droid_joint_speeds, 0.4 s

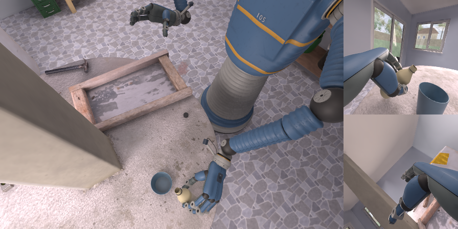R joints 91 62 35 126 -63 94 32, 618 -319 440, 76 63 17, 55 -76 34, 154, tips 26 -17 196, 37 167 199, 7 168 200, -22 168 194. L joints 91 30 28 76 2 60 13, 923 477 158, 76 -10 -64, -46 -78 -42, 58, tips 27 -31 198, 37 -114 200, 7 -115 200, -22 -111 193. Torso joints 402. Camera 975 443 1100, -22 -35 -91, -83 55 -1

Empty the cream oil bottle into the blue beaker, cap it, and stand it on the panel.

[0.00, 0.00, 0.00, 0.00, 0.00, 0.00, 0.00, 0.00, 0.000, 0.000, 0.000, 0.000, 0.000, 0.000, 0.000, 0.000, 0.000, 0.000, 0.000, 0.000, -0.02, -0.01, 0.00, -0.03, 0.00, 0.00, 0.01, 0.72, 0.000, 0.000, 0.000, 0.000, 0.000, 0.000, 0.000, 0.000, 0.000, 0.000, 0.000, 0.000, 0.000]
